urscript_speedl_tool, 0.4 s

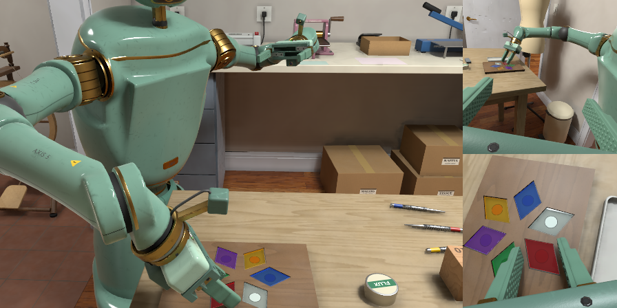R -14 397 412, 53 81 24, 40 0 -91, 42. L 133 209 1083, -49 7 -87, -86 11 50, 110. Camera 425, 0 42 91, 100 1 0

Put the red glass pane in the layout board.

speedl(in_tool([0.042, -0.013, -0.063, -0.14, 0.01, 0.20]), a=5) # right
rq_move(127) # right
speedl(in_tool([0.000, 0.000, 0.000, 0.00, 0.00, 0.00]), a=5) # left
rq_move(0) # left
